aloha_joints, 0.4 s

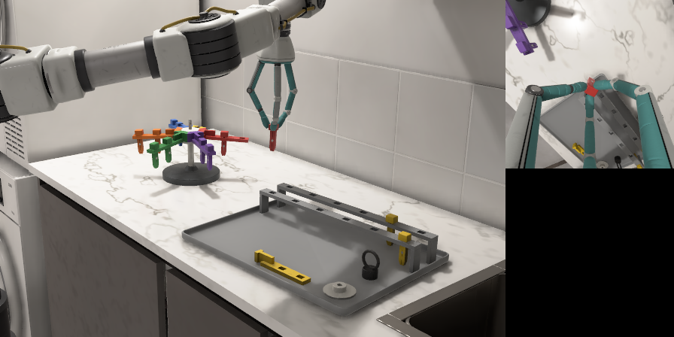R joints 105 39 -93 63 -82 100 -94, 642 -243 186, -2 2 -100, 47 -88 -3, 14, tips 0 -12 199, 13 7 199, -12 7 199. Torso joints 354. Base. Camera -357 -1445 588, 59 75 -31, 79 -62 0
[1.841, 0.684, -1.618, 1.106, -1.429, 1.753, -1.633, 0.08, 0.000, -0.012, 0.199, 0.013, 0.007, 0.199, -0.012, 0.007, 0.199, 0.354, 0.000, 0.000, 0.000]

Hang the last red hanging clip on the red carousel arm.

[1.833, 0.426, -1.611, 0.914, -1.398, 1.751, -1.775, 0.00, 0.000, -0.007, 0.197, 0.004, 0.003, 0.196, -0.002, 0.003, 0.196, 0.353, 0.000, 0.000, 0.000]
